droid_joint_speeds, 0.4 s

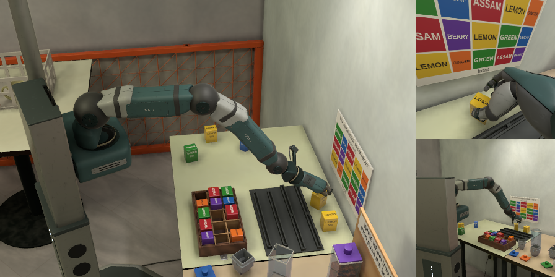R joints 26 79 65 -13 50, 752 -300 79, 53 26 -81, 44 -90 0, 32, tips 15 14 125, 16 79 125, 6 43 74. Torso joints 747. Base. Camera -216 -1348 1356, 36 71 -60, 89 -46 -2

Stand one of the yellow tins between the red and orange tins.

[0.00, 0.10, -0.11, 0.01, 0.01, 0.66, 0.000, 0.000, 0.000, 0.000, 0.000, 0.000, 0.000, 0.000, 0.000, 0.000, 0.000, 0.000, 0.000]
